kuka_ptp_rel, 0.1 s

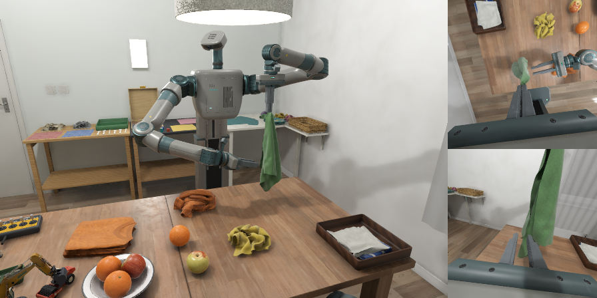R joints 59 35 -84 93 139 -41 -86, 542 47 208, -17 94 -30, 98 18 0, 25. L joints 106 31 -82 107 108 -101 79, 537 117 476, 0 1 -100, 0 -100 -1, 1. Torso joints 787. Base. Camera 1722 -469 712, -91 28 -32, 29 96 0

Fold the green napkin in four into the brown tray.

R: PTP_REL {A1 0.29, A2 -0.52, A3 -0.92, A4 -0.13, A5 0.55, A6 0.81, A7 -0.51}
L: GRIP(0.0)
